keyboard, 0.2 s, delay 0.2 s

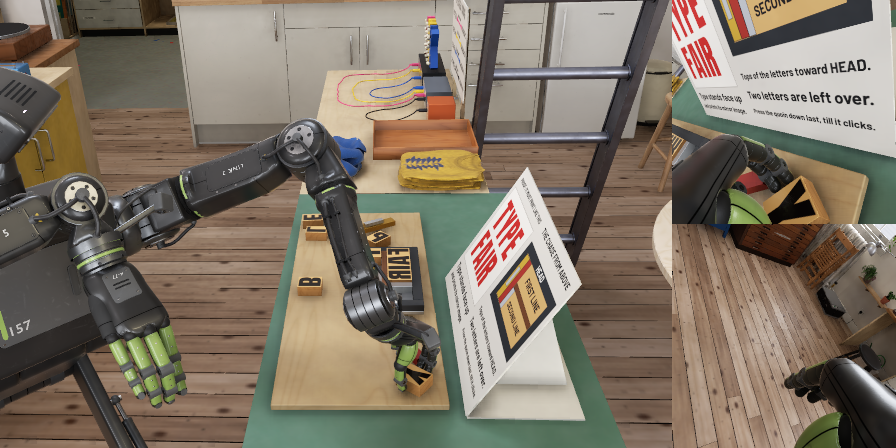R -249 563 689, 0 100 0, 65 0 -76, 96, tips 15 -12 123, 21 106 124, 4 106 125, -13 107 122, -28 104 102. L 109 796 931, -1 100 0, -65 -1 -76, 47, tips 15 -16 124, 23 -78 125, 7 -78 125, -10 -40 66, -22 -39 59. Base. Camera 828, -1 47 88, 100 3 0

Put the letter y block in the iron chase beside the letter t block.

L> x13 thumb 0 -2 0 index 0 4 0 middle 0 3 0
